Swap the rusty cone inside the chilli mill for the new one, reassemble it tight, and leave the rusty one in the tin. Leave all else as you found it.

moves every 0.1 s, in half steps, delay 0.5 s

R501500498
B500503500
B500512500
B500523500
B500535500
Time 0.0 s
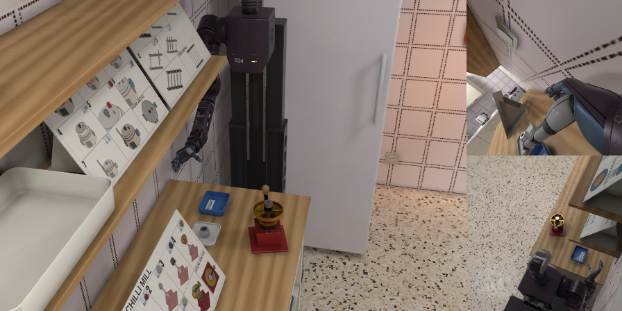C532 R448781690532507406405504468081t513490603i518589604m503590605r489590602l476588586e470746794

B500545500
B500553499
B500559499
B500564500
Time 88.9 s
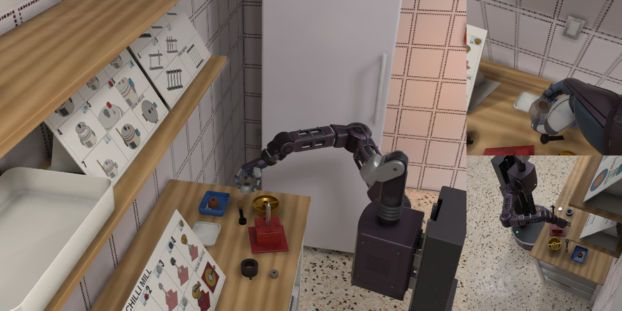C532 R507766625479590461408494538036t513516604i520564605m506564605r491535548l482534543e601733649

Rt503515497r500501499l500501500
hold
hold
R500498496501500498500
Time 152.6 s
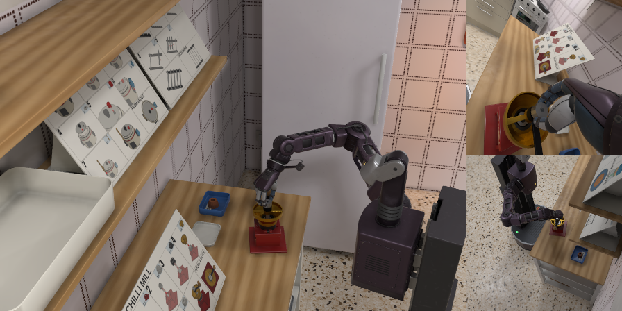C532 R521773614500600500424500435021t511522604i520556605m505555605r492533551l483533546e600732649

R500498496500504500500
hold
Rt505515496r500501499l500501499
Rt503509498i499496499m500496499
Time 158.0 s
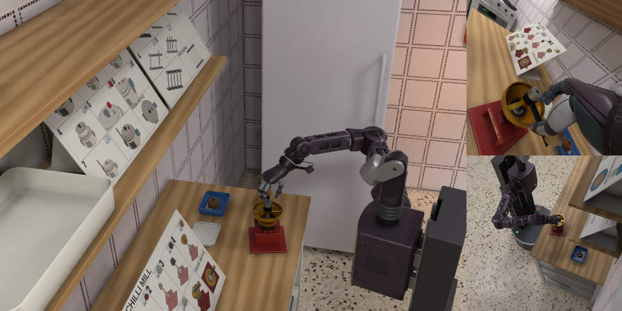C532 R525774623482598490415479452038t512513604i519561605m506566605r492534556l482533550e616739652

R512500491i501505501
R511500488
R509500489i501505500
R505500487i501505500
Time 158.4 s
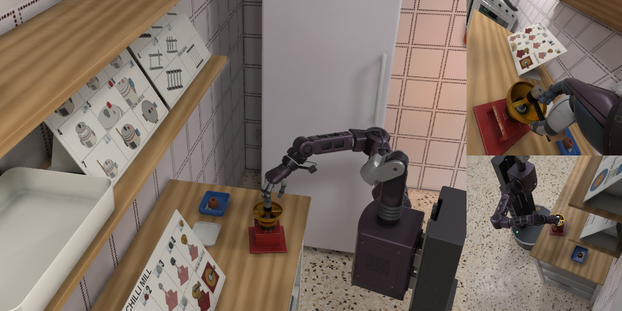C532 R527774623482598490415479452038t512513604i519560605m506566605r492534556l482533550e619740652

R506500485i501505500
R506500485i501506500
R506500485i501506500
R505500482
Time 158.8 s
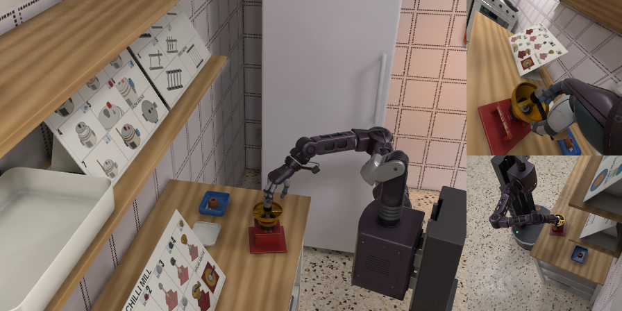C532 R529774622482598490415479452039t512513604i520563606m506566605r492534556l482533550e621739651

R505500482i500504500
R503500481
R501502482i499499500m501505501
R499502481i499497500m502506502
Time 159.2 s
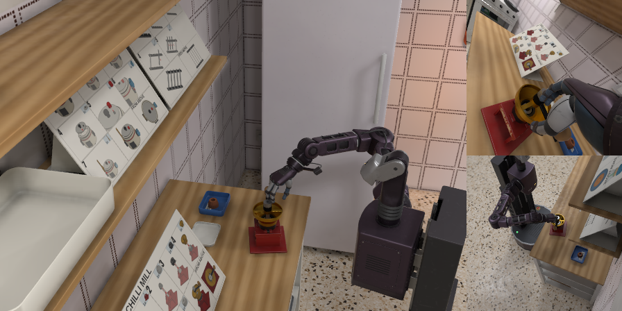C532 R531774620482598490415479452039t512513604i520565605m505565605r492534556l482533550e622739651

R499502481m502508502
R495504484i500498500m502509502
R490504485m501510502
R489504487m501510502
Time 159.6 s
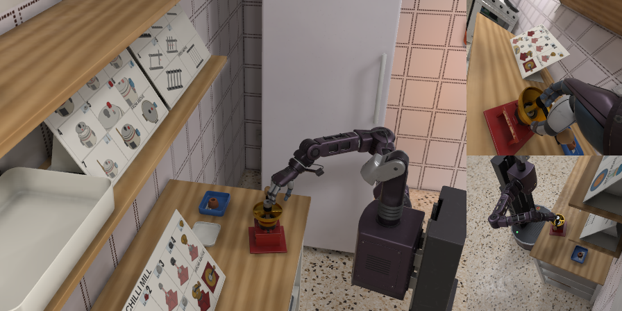C532 R532774618481598490415479452040t512513604i520569605m504561604r492534556l482533550e623739651

R487504486m500511502
R497500501m499512502
R501500507m499511502
Rm498507501
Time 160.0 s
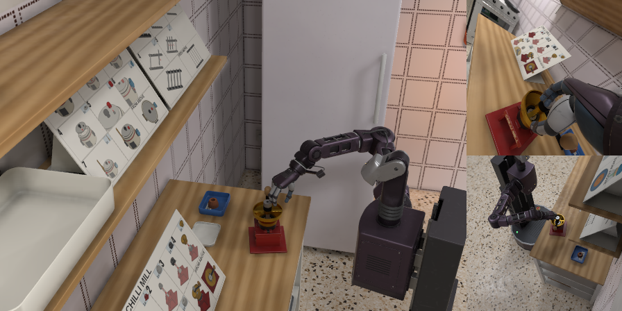C532 R532774615481598490415479452038t512513604i520566605m506561604r492534556l482533550e622739651

hold
Rm497501500
Rm497500499
Rm496499499
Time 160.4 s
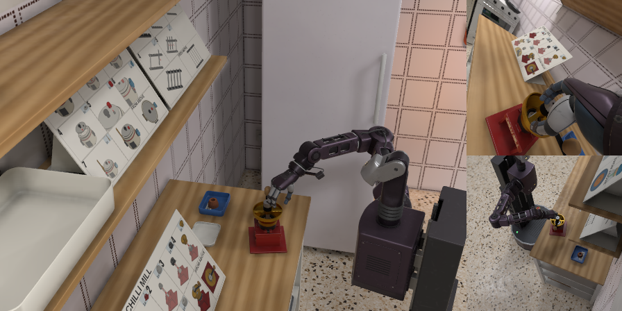C532 R532774614482598490415479452042t512513604i520566605m507569606r492534556l482533550e621739651

Rm496498499
Rm496498499
Rm497497499
Rm497496500
Rm497496500
Rm497496500
Rm497496499
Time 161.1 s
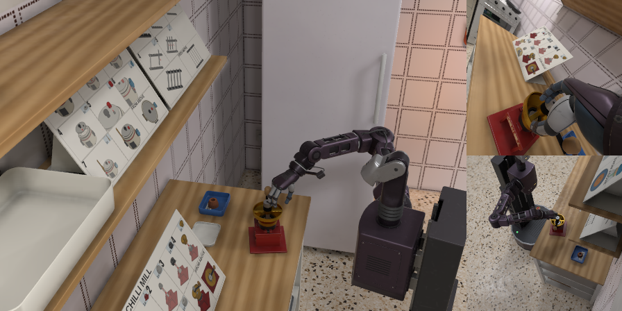C532 R532774614482598490415480451043t512513604i520566605m506570606r492534556l482533550e622739651

hold
hold
hold
Rm499501501
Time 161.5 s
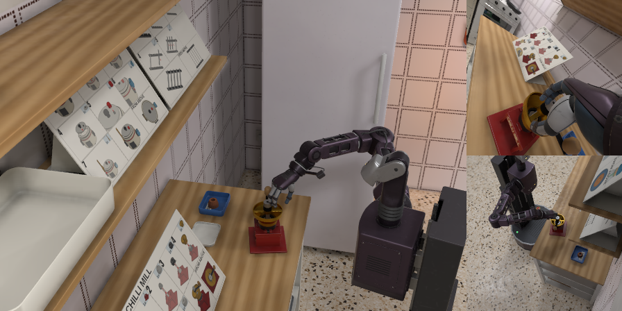C532 R532774614482598490415479451042t512513604i520566605m506568606r492534556l482533550e622739651

Rm499502501
R489502499500502500500
R483504490m499503501
R475506488m499505502
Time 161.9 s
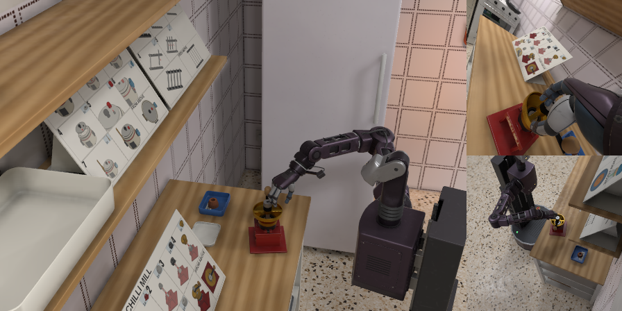C532 R532774614482598490415479451039t512513604i520566605m504563604r492534556l482533550e622739651

R468506491m500509503
R465506501m500512503
R461506513m499515504
R465504526m499515503
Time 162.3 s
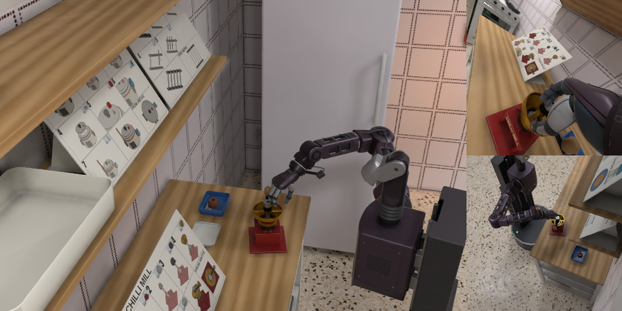C532 R532774614481598490415479452038t512513604i520566605m504561604r492534556l482533550e621739651

R474504531m498507501
R485500526m500498499
R489498524m501494499
R495500525i499496500
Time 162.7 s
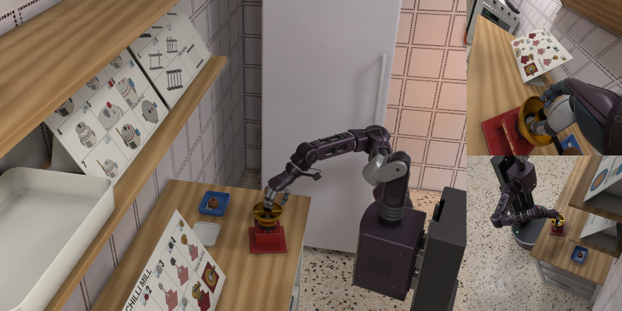C532 R528774612482598490415479451038t512513604i520566605m506562605r492534556l482533550e617738651

R503500527m500496499
R514500524i499494500m500498499
R522498519
R526498507
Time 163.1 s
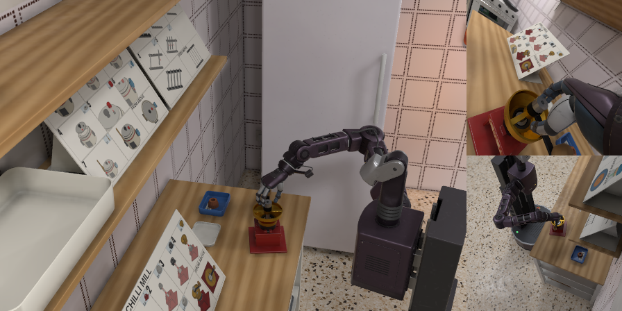C532 R523774617482598490415479452045t512513604i520569605m505571606r492534556l482533550e614738652

R529500498i501499500
R526500487
R521500482i501502500
R518498476e517496498
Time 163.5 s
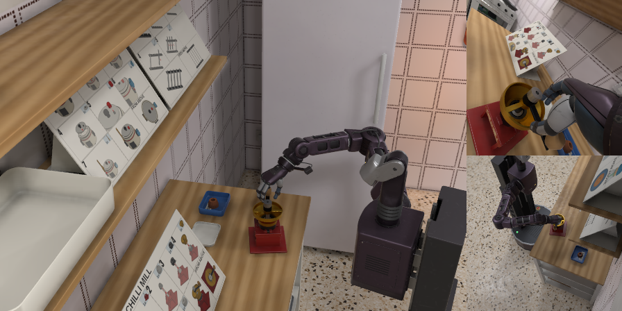C532 R524775623482598490415479452040t512513604i519566605m505566605r492534556l482533550e615739652

R516498472i500503500e517494498
R512500470i500503500
R509502468i500501500
R499502465m501504501
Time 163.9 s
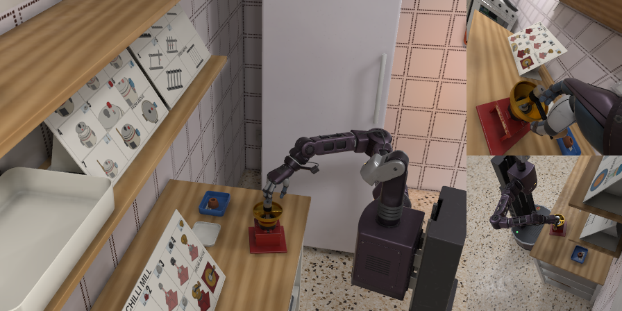C532 R529775623482598490415479452039t512513604i520563605m505566605r492534556l482533550e620741652

R489502466
R479504472m501508502
R471504482m501509503
R466504495m501511503
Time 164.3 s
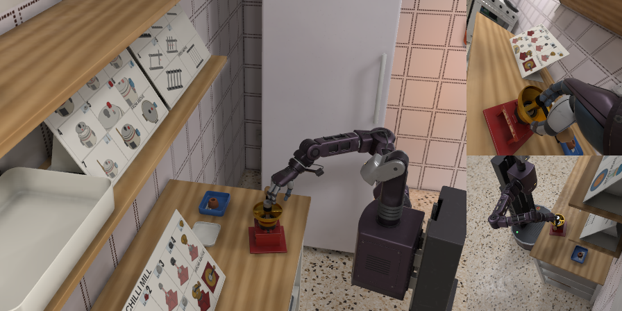C532 R532774618481598490415479453039t512513604i520566605m504562604r492534556l482533550e623740651

R465502506m500509502
R471502516
R477500521m498501500
R487500516m499496499
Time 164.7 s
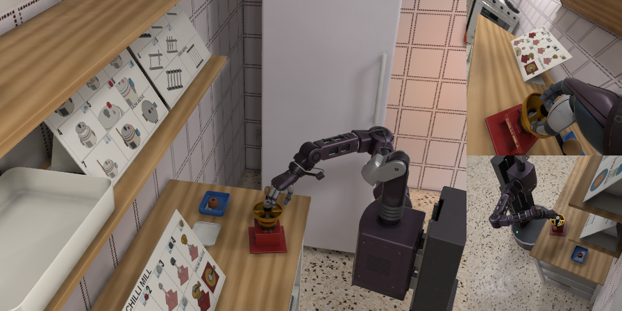C532 R531774613481598490415479452038t512513604i520566605m506561604r492534556l482533550e621739651

R494500506m499495499
R500500500
Ri499498500m500498499
hold
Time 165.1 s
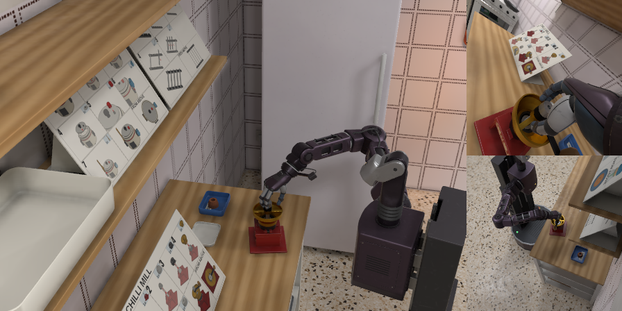C532 R525775614482598490415479452043t512513604i520566605m506571607r492534556l482533550e615738651

R499498502i499497500m500498500
R495498513m500498500
R494496527i499496500
R500496532i499495499
R509498533i499493499
R522500522i499492499
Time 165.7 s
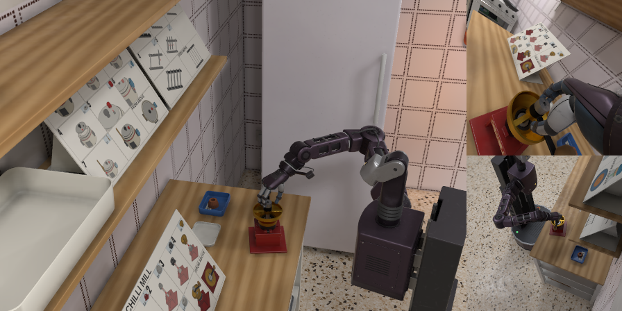C532 R524775616482598490415479452042t512513604i520567606m505567605r492534556l482533550e614738652

R531500510i500492499
R532498492i500494499
R527498481i501497500
R522498473i501502501e522498498
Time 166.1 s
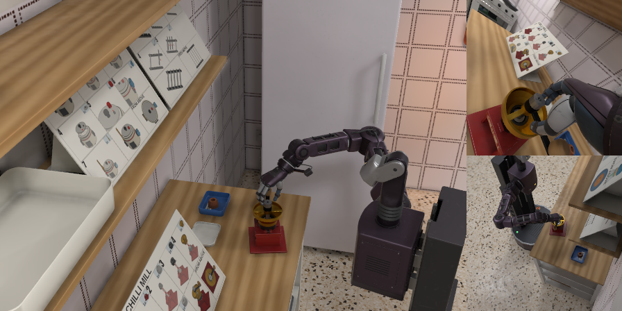C532 R523774620482598490415479452042t512513604i520570606m505565605r492534556l482533550e614739652

R517500469500500500500i501505501e515492497
R511500467m500501500e510494499
R504502463
R491502463i500501500m502506501
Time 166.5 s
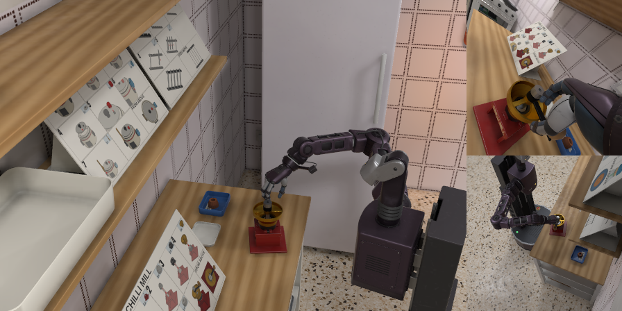C532 R528775623482598490415479452038t512513604i519562604m505565605r492534556l482533550e619741652

R478502470m502508502
R466504483m502512503
R462506499m501515504
R460506514m501519505
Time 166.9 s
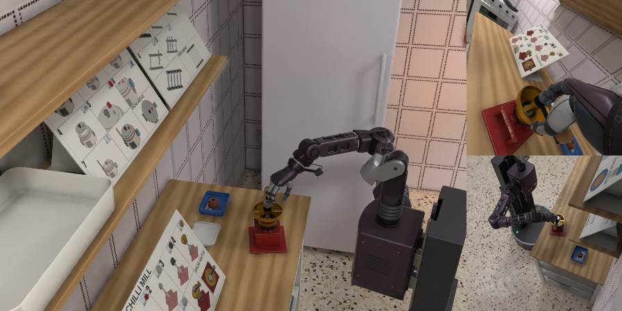C532 R531774619481598490414478453037t512513604i520564605m504561604r492534556l482533550e622740651

R464508524m501522505
R474512522m499523505
Rm497520504
Rm495514502
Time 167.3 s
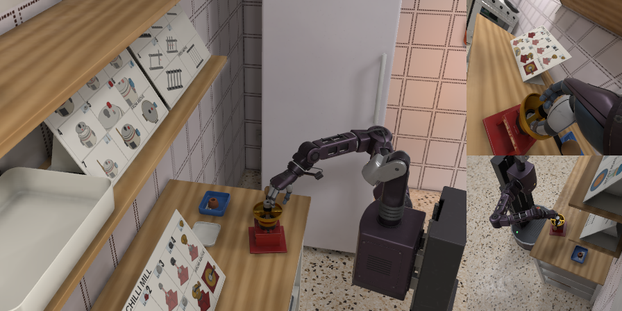C532 R530774613481598490415479452034t512513604i520565605m506554602r492534556l482533550e619738651

Rm493509501
Rm493507501
Rm492505501
R493508508m492503501
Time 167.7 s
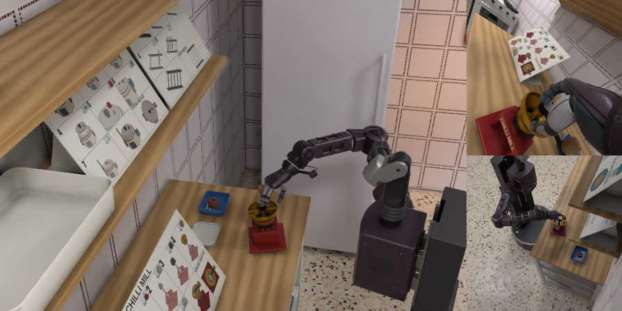C532 R525773615481598490415478452040t513513604i520565605m509566605r492534556l482533550e615738651

R498508508m493502501
R500508509m493500501
R500508509m493499501
R500508509m493499501
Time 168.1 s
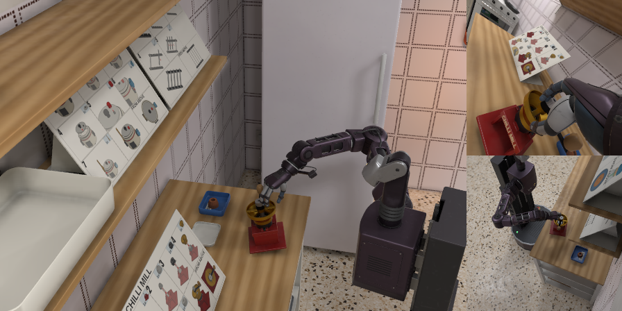C532 R525774615481598490416478451044t512513604i520565605m509573606r492534556l482533550e615738652

R501510510m492498500
R501510510m492499500
R500508512m492499500
R498508512m492499499
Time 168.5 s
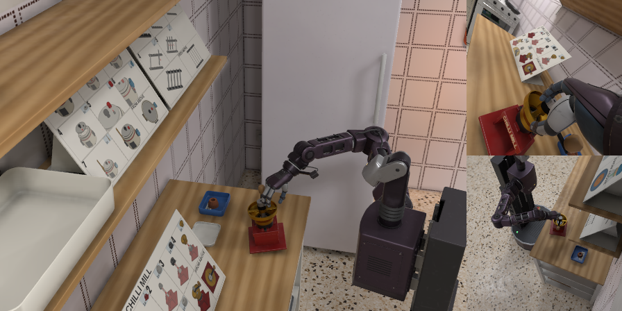C532 R527774615481598489416478451043t512513604i520565605m508571606r492534556l482533550e616739652

R498508512m493499499
R496508511m493499499
R495506513
R493506512m494498499
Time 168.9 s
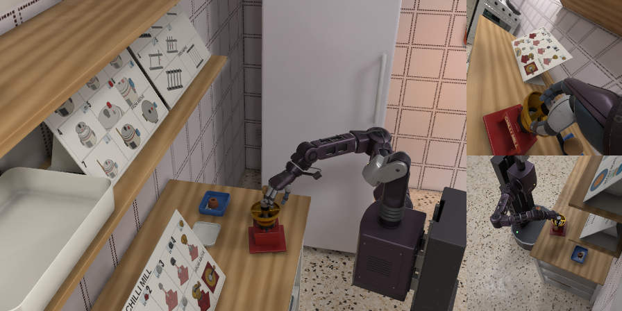C532 R530775614481598489416478450041t512513604i520565605m506568606r492534556l482533550e618740652

R493506512
R495504513
R497502514m495497499
R499500513m495496499
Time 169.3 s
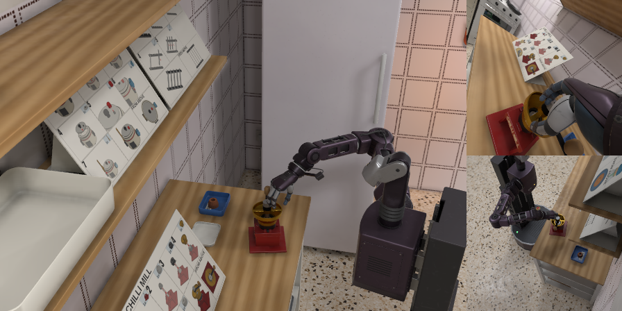C532 R531775614481598489416478450041t512513604i520565605m505567606r492534556l482533550e620740652

R500496512m496495499
R501492510
R500478509m496498500
R497462501m499501500
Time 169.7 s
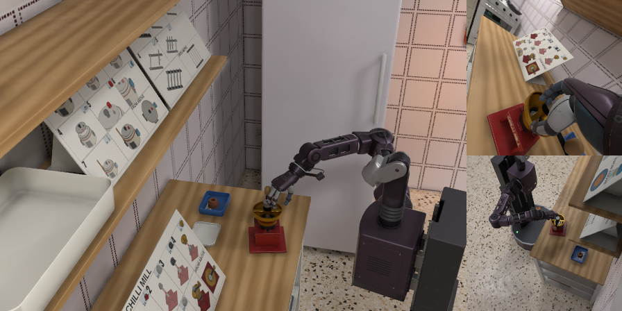C532 R532775614481598490416478450042t512513604i520565605m504568606r492534556l482533550e621741652

R493456496502494497500m501502501
R489462496505480496500m503502501e473478499
R483476497507470495500m503502501e462478499
R479488497507466495500m503501500e453484499
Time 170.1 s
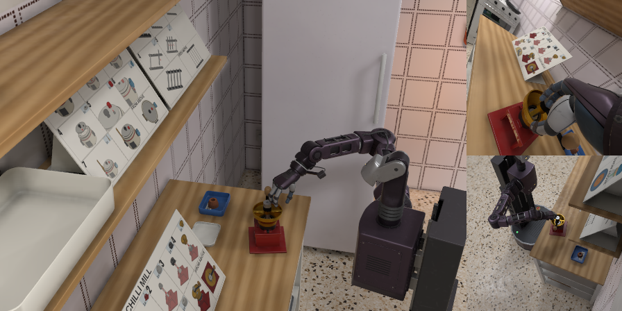C532 R533774615481598490415479451039t512513604i520565605m501563604r492534556l482533550e623741651

R478498495507464495500m503501500e446488498
R478498495507462495500
R478498495508462493500
R480498496508464493500
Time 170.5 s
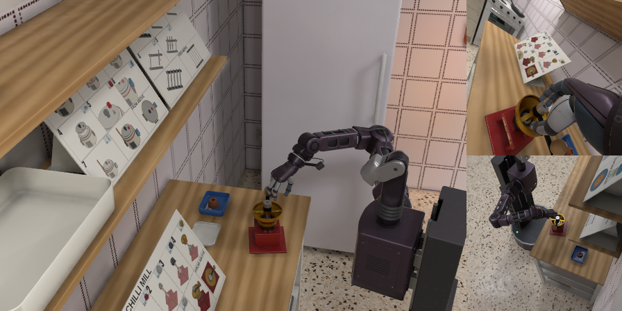C532 R532766616484598490419481445040t512513604i520565605m502565605r492534556l482533550e620738651

R480498496508464493500
R480498496507464495500
R480498496507466495500
R481498494507466495500
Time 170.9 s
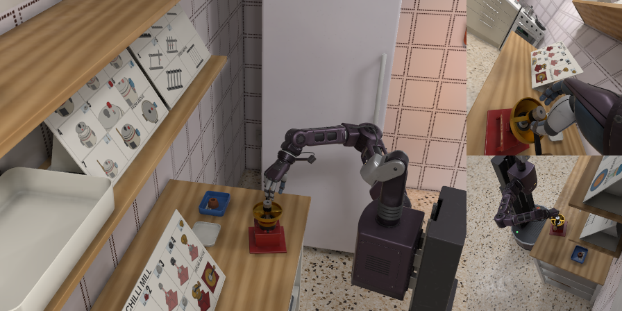C532 R528766615490599492435487425040t512513604i520565605m506566605r492534556l482533550e610735651

R485498494507472495500e454488484
R489500496506478497500
R495498497504488497500
hold
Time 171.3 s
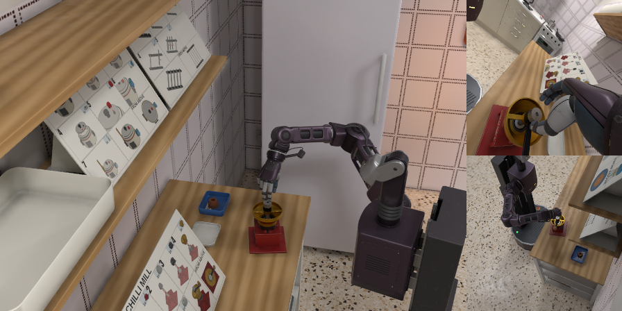C532 R524765615496600495455494411040t512513604i520565605m506566606r492534556l482533550e599734649

hold
R499502497502500501500t500501500i500499500m500498500
R500518496t500504500i500498500r500500499
R503534495500502500500t501511499i499495500m499495499r500500498l500500499
